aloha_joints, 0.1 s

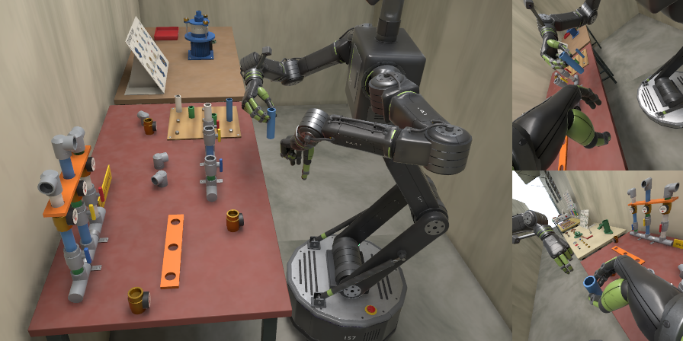R joints 53 22 -51 103 96 -63 30, 361 95 1051, -64 52 -56, 62 78 1, 20, tips 15 29 124, 23 65 126, 6 63 125, -10 43 56, -22 42 51. L joints 74 104 -78 132 120 -60 -52, 267 305 1000, -1 0 -100, -30 95 0, 57, tips 15 -11 124, 24 -82 126, 6 -83 125, -10 -40 66, -21 -39 59. Torso joints 441. Base. Camera 353 1343 1702, 3 -82 -57, -100 -5 2
[1.294, 1.814, -1.353, 2.310, 2.088, -1.052, -0.911, 0.59, 0.015, -0.011, 0.124, 0.024, -0.082, 0.126, 0.006, -0.083, 0.125, -0.010, -0.040, 0.066, -0.021, -0.039, 0.059, 0.922, 0.381, -0.898, 1.799, 1.670, -1.106, 0.517, 0.21, 0.015, 0.029, 0.124, 0.023, 0.065, 0.126, 0.006, 0.063, 0.125, -0.010, 0.043, 0.056, -0.022, 0.042, 0.051, 0.441, 0.000, 0.000, 0.000]

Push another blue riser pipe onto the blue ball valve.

[1.294, 1.814, -1.353, 2.309, 2.089, -1.052, -0.912, 0.59, 0.015, -0.011, 0.124, 0.024, -0.082, 0.126, 0.006, -0.083, 0.125, -0.010, -0.040, 0.066, -0.021, -0.039, 0.059, 0.922, 0.380, -0.898, 1.799, 1.670, -1.106, 0.518, 0.06, 0.016, 0.040, 0.122, 0.022, 0.059, 0.123, 0.006, 0.060, 0.124, -0.011, 0.043, 0.055, -0.022, 0.042, 0.051, 0.441, 0.053, -0.007, 0.035]
